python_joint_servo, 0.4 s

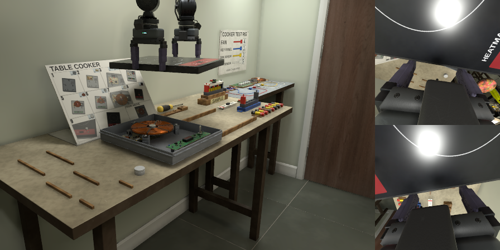R joints 77 33 -98 76 -73 -8 38, 534 -236 1072, -1 -2 -100, 100 8 -1, 94. L joints 82 13 -109 75 -70 -3 67, 512 81 1071, 0 3 -100, -100 -8 0, 94. Torso joints 679. Base. Camera -86 944 1195, 44 -85 -30, -89 -46 2
right.servo_j([1.335, 0.577, -1.710, 1.328, -1.283, -0.139, 0.671])
right.gripper.move(0.094)
left.servo_j([1.431, 0.234, -1.899, 1.311, -1.216, -0.051, 1.170])
left.gripper.move(0.094)
torso.move(0.679)
base.move(0.000, 0.000, 0.000)

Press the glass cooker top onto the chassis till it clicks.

right.servo_j([1.229, 0.498, -1.701, 1.339, -1.202, -0.219, 0.819])
left.servo_j([1.365, 0.308, -1.946, 1.306, -1.096, -0.083, 1.016])
